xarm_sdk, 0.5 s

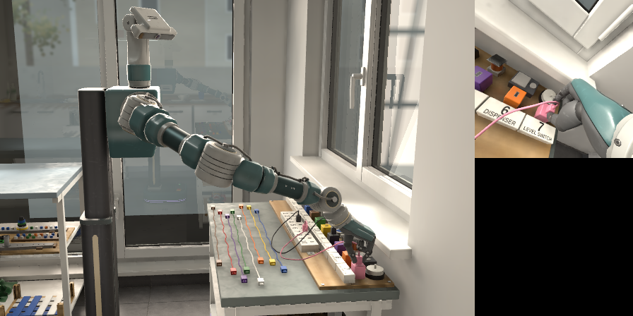R 687 -343 870, 6 6 -100, 100 -5 6, 4, tips 13 33 123, 16 59 125, 7 45 63, -10 43 55, -22 42 51. Base. Camera 186 -1615 1434, 11 97 -20, 99 -11 1
arm.set_servo_cartesian([687.5, -343.2, 869.9, 176.6, -3.8, 87.4])
arm.set_gripper_position(33)
arm.move_thumb(13.3, 33.0, 123.4)
arm.move_index(15.8, 58.6, 124.5)
arm.move_middle(6.6, 44.8, 62.7)
arm.move_ring(-9.9, 43.3, 55.5)
arm.move_little(-21.8, 42.4, 50.5)
base.move(0.0, 0.0, 0.0)

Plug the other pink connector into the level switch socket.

arm.set_servo_cartesian([687.6, -343.5, 870.6, 176.6, -3.7, 87.4])
arm.set_gripper_position(79)
arm.move_thumb(13.4, 29.8, 123.6)
arm.move_index(16.9, 62.2, 124.9)
arm.move_middle(6.5, 44.5, 63.0)
arm.move_ring(-10.1, 43.1, 55.6)
arm.move_little(-21.3, 41.9, 51.0)
